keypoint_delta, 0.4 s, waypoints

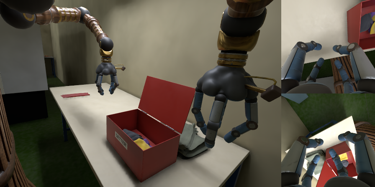R 217 198 346, 0 100 0, -82 -1 58, 33, tips 0 -35 179, 58 0 179, 0 17 179, -57 0 179. L -202 252 872, 0 100 0, 93 0 -36, 50, tips 0 35 179, 42 0 179, 0 -34 179, -47 0 179. Base. Camera 496, 2 28 96, 100 -6 0

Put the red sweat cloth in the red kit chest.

R501500500499501500499501500 L495501505499499502499499500i500500500m500501500r500500500
